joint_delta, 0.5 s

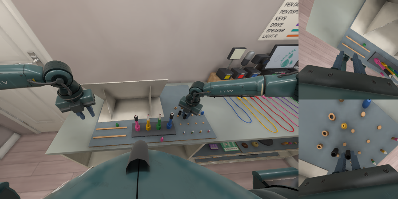R joints 94 48 -122 99 -93 61 -83, 450 -256 50, 0 0 -100, -72 -70 0, 16. L joints 116 56 -121 121 -85 77 -100, 392 247 193, 3 5 -100, 33 -94 -4, 29. Torso joints 408. Base. Head -4 46. Camera 110 -6 557, 70 -5 -71, -8 -100 0

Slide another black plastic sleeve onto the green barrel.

R606511524572567589566484 L501500501500502502499500 T499 B500500500 E501500
